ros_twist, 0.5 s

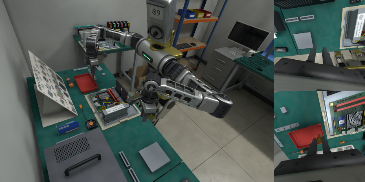R 402 -190 156, 0 0 -100, 3 100 0, 17. L 340 330 219, 0 0 -100, -34 -94 0, 21. Base. Camera 677 675 777, -47 -60 -64, -84 52 13

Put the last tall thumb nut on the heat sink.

right_twist: {linear: {x: -0.021, y: 0.169, z: 0.030}, angular: {x: -0.01, y: 0.00, z: 1.42}}
right_gripper: {position: 0.009}
left_twist: {linear: {x: 0.000, y: 0.000, z: 0.000}, angular: {x: 0.00, y: 0.00, z: 0.00}}
left_gripper: {position: 0.021}
cmd_vel: {linear: {x: 0.000, y: 0.000}, angular: {z: 0.000}}
